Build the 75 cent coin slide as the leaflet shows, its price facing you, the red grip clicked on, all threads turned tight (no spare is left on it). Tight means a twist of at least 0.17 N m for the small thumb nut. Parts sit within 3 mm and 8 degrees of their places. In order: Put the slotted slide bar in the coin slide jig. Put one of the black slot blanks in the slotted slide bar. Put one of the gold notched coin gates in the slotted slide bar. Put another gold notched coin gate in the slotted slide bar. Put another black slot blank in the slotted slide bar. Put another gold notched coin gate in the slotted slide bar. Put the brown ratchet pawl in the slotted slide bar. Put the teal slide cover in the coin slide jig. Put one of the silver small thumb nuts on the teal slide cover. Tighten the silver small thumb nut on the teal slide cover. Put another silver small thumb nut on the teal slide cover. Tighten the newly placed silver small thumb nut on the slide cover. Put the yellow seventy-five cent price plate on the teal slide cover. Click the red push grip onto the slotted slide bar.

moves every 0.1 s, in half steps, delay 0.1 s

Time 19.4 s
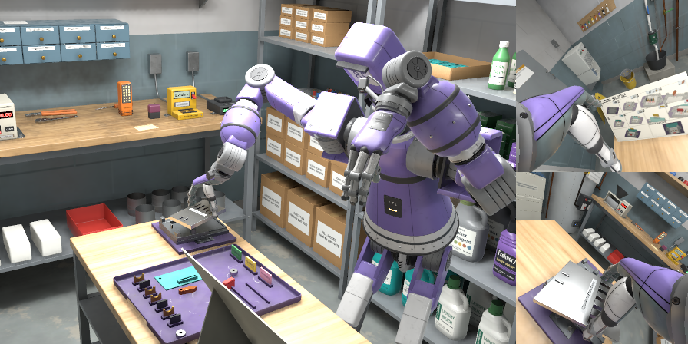C520 R467685661501600501435500576090t516494624i524598625m506599625r490543556e510594698 L554597493500600500557500582096t515512623i521394624m504394625r487393622e622601512

R496518530500524500500
R498518513
R500508504500502500500
hold
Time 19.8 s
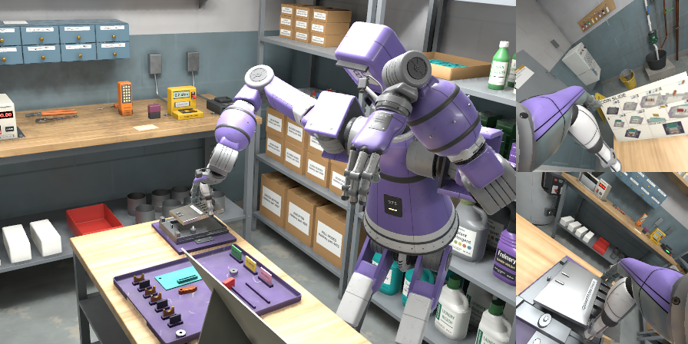C520 R466689667501600500447500585090t515494624i524598625m506599625r490543556e509595697 L554597493500600500557500582096t515512623i521394624m504394625r487393622e622601512

R500498500501500502500
hold
hold
hold
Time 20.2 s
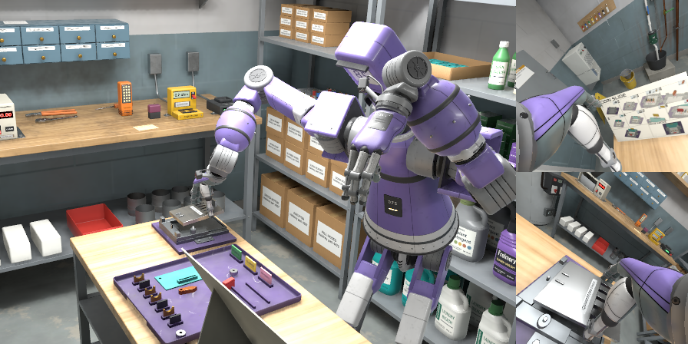C520 R466689667500600501448499585090t515494624i524598625m506599625r490543556e509595697 L554597493500600500557500582096t515512623i521394624m504394625r487393622e622601512

hold
R503506496495506498500
R504516495489508497500
R503520496492506498500
R502518499495502498500
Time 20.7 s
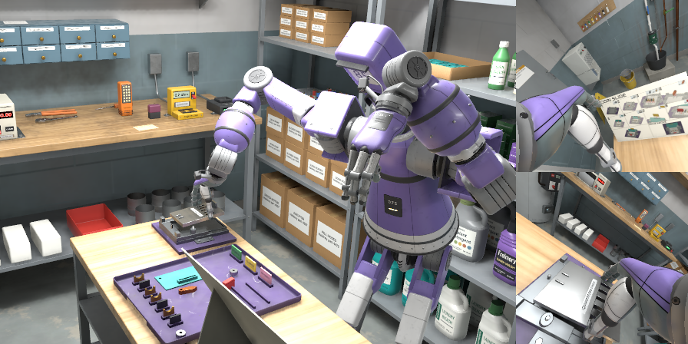C520 R467692666502600497451504587090t515494624i524598625m506599625r490543556e508596697 L554597493500600500557500582096t515512623i521394624m504394625r487393622e622601512

R502514499
R500512500
R497506504
R495502507
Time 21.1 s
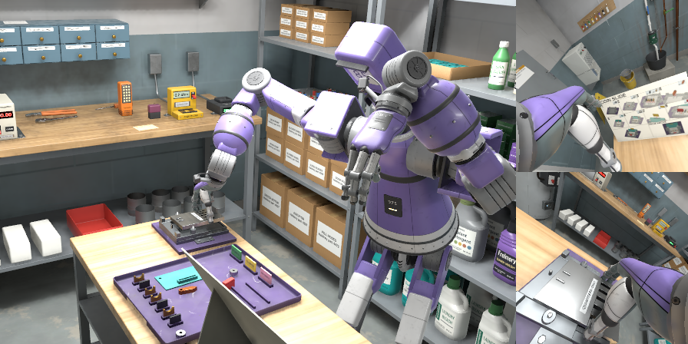C520 R467695666503600495451506587090t515494624i524598625m506599625r490543556e507597696 L554597493500600500557500582096t515512623i521394624m504394625r487393622e622601512

R497500506504502503500
R501504502506500503500
R503504496507500505500
R503504496506500506500
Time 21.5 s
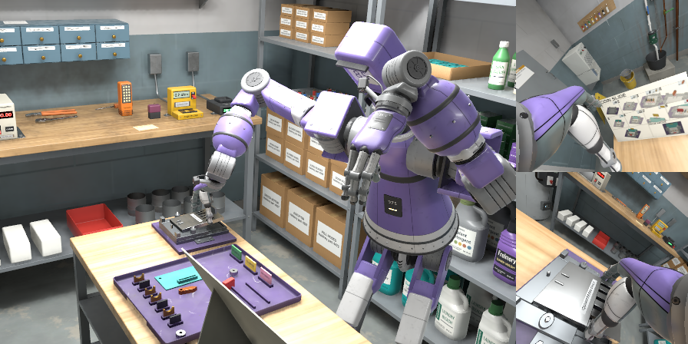C520 R466696667502600497451503587090t515494624i524598625m506599625r490543556e507598696 L554597493500600500557500582096t515512623i521394624m504394625r487393622e622601512

R503508496
R502510499
R499510498500500500500
R499510498
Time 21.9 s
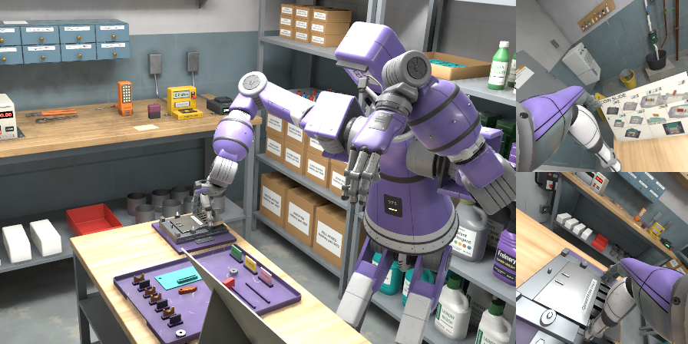C520 R467698667499600500451500587090t515494624i524598625m506599625r490543556e505600694 L554597493500600500557500582096t515512623i521394624m504394625r487393622e622601512

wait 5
R502502499t500517502i500490501m500491500
Rt500499500i500499500m500499500
Ri500501500m500501500
Rt500499500i500501500m500501500
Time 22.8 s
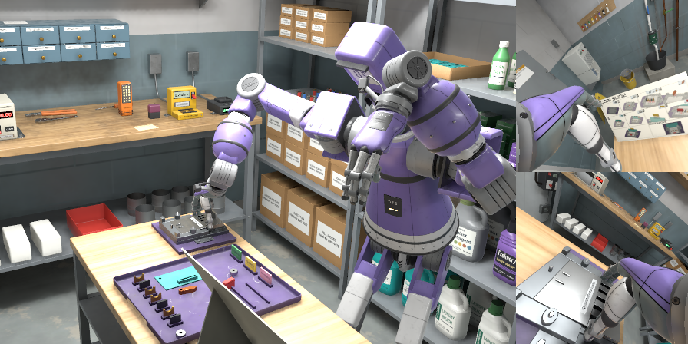C520 R467699667499600500451499587092t515492624i524599625m506600625r490543556e504601694 L554597493500600500557500582096t515512623i521394624m504394625r487393622e622601512

Rt500499500i500502501m500502501
Rt500498499i500502500m500502500
Rt500497499i499504500m500505500r500498504
Ri500505499m500506500r500499505
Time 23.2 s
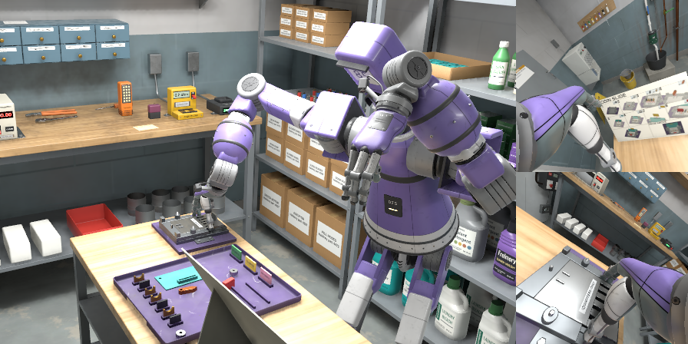C520 R467699667499600500451500587096t515489623i524602625m506603625r490543556e504601694 L554597493500600500557500582096t515512623i521394624m504394625r487393622e622601512

Ri500503499m500504500r500499505
Rm500501500r500499505
R498492501m500499500r500499504
R498480501r500499504
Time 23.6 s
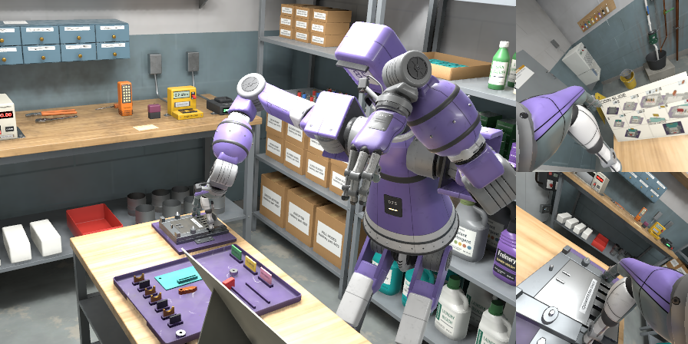C520 R467699667499600500451500587096t515488623i524606624m506607625r490541563e504601694 L554597493500600500557500582096t515512623i521394624m504394625r487393622e622601512

R500464500
R502448499
R500446500
R500458500i500499501
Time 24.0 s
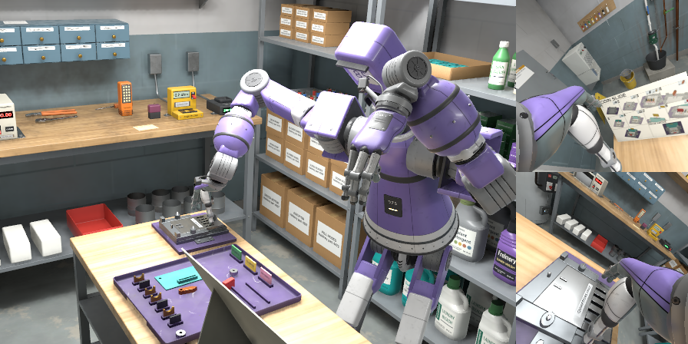C520 R467691667499600500451500587096t515488623i524606624m506607625r490540566e508596696 L554597493500600500557500582096t515512623i521394624m504394625r487393622e622601512

R500474500
hold
hold
hold
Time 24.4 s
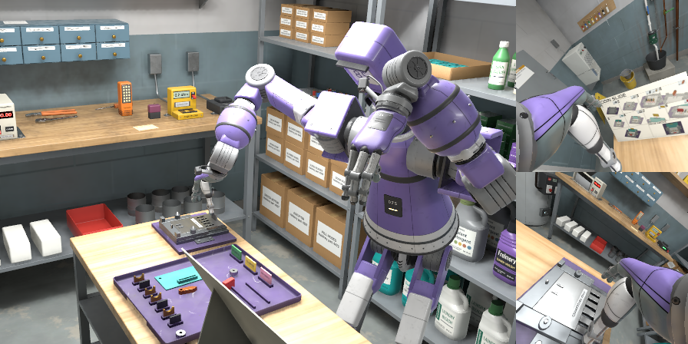C520 R467686667499600500451500587096t515488623i524606624m506607625r490540566e510594697 L554597493500600500557500582096t515512623i521394624m504394625r487393622e622601512

Rm500499500
Ri498501500m499488501
Ri495500500m498456488
Ri493500500m499442464
Ri494500499m501458455
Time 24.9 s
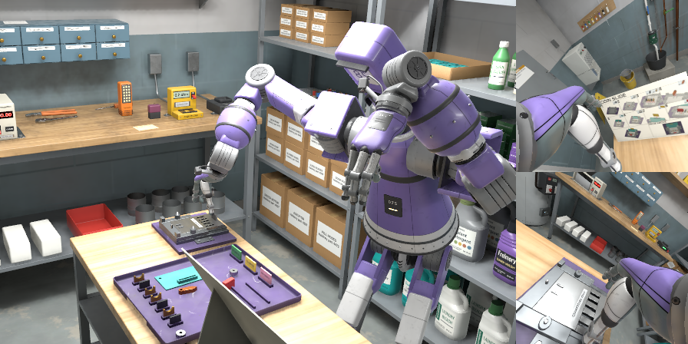C520 R467686667499600500451500587080t515488623i519605624m505561611r490540566e510594697 L554597493500600500557500582096t515512623i521394624m504394625r487393622e622601512

Rm501482467
Rm501496486
Rm500498493
Rm500500496
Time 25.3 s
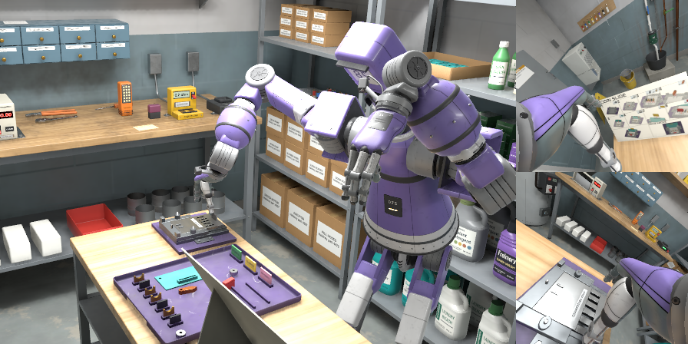C520 R467686667499600500451500587069t515488623i515601625m506543577r490540566e510594697 L554597493500600500557500582096t515512623i521394624m504394625r487393622e622601512

hold
R495500487502492499500t500510501i500495500
R487502464502480499500t500516501i500490500e486520496
R477504433500464500500t500515501i500491500
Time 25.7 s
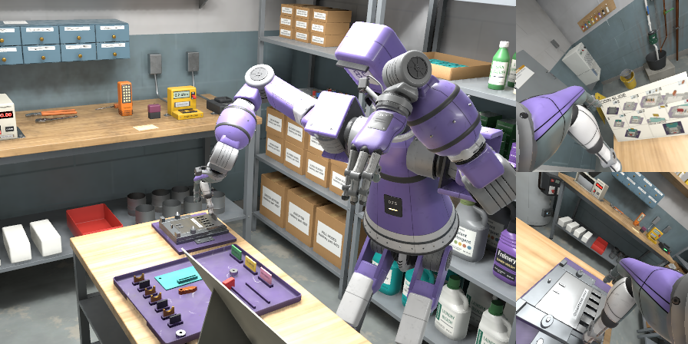C520 R466686663500600501445499584057t515498624i515595627m506544575r490540566e508596697 L554597493500600500557500582096t515512623i521394624m504394625r487393622e622601512

R466508407498450501500t500512500
R460510387500440500500t500513500i500493499
R460508383500438500500t500513500i500490500
R458508379500436500500t500510500i500489500
